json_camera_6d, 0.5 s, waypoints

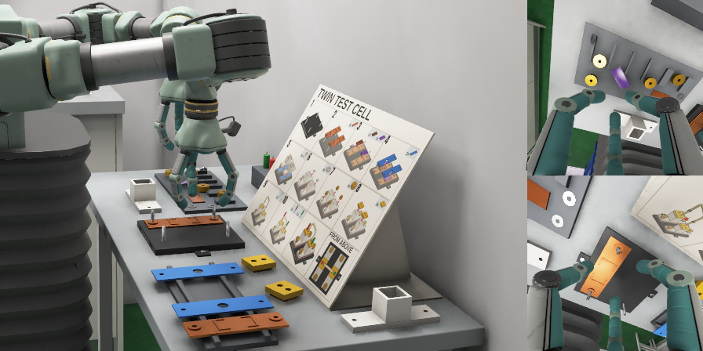R -117 38 1607, -4 96 26, 35 26 -90, 69, tips 0 -43 147, 37 22 147, -36 21 146. L -176 -72 1869, -3 96 26, 94 12 -33, 34, tips 0 25 147, 22 -13 147, -22 -13 147. Base. Camera 535, 4 -96 -27
{"right": {"position": [-0.117, 0.038, 1.607], "rotation": [0.938, -0.052, 0.344, 0.345, 0.258, -0.902], "gripper": 0.069, "thumb": [0.000, -0.043, 0.147], "index": [0.037, 0.022, 0.147], "middle": [-0.036, 0.021, 0.146]}, "left": {"position": [-0.176, -0.072, 1.869], "rotation": [0.349, -0.237, 0.907, 0.936, 0.124, -0.329], "gripper": 0.034, "thumb": [0.000, 0.025, 0.147], "index": [0.022, -0.013, 0.147], "middle": [-0.022, -0.013, 0.147]}, "base": [0.000, 0.000, 0.000]}

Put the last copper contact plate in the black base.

{"right": {"position": [-0.102, 0.055, 1.545], "rotation": [0.991, 0.072, -0.116, -0.130, 0.255, -0.958], "gripper": 0.072, "thumb": [0.000, -0.044, 0.147], "index": [0.038, 0.022, 0.147], "middle": [-0.038, 0.022, 0.147]}, "left": {"position": [-0.177, -0.072, 1.869], "rotation": [0.350, -0.238, 0.906, 0.936, 0.124, -0.329], "gripper": 0.035, "thumb": [0.000, 0.025, 0.147], "index": [0.022, -0.013, 0.147], "middle": [-0.022, -0.013, 0.147]}, "base": [0.000, 0.000, 0.000]}
